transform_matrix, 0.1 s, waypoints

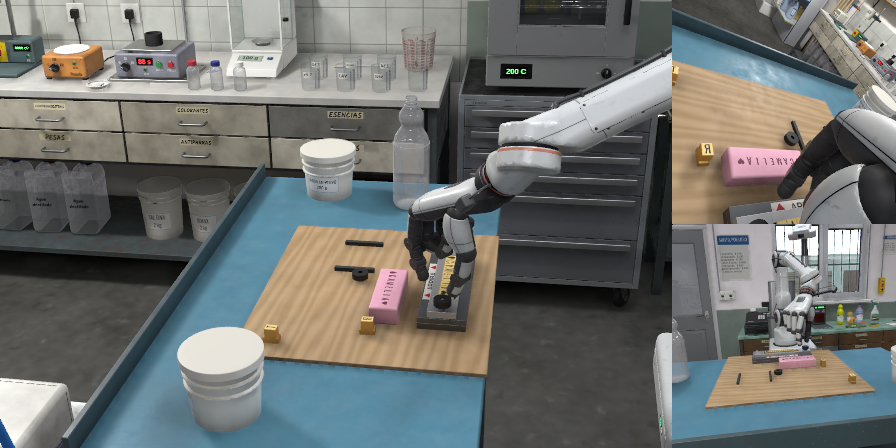R 539 41 86, 5 -2 -100, 82 -57 5, 25, tips 21 34 177, 21 100 178, 9 62 104, -14 58 93, -31 56 82. Base. Camera 359 1329 795, 23 -87 -43, -97 -24 -4
matrix: 0.567 0.822 0.045 0.539 0.823 -0.567 -0.019 0.041 0.010 0.048 -0.999 0.086; gripper: 0.025; thumb: 0.021 0.034 0.177; index: 0.021 0.100 0.178; middle: 0.009 0.062 0.104; ring: -0.014 0.058 0.093; little: -0.031 0.056 0.082
base: 0.000 0.000 0.000

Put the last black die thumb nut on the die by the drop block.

matrix: 0.204 0.966 0.157 0.585 0.979 -0.205 -0.008 0.005 0.025 0.155 -0.988 0.092; index: 0.021 0.099 0.178; middle: 0.009 0.062 0.106; ring: -0.014 0.057 0.093; little: -0.030 0.055 0.084
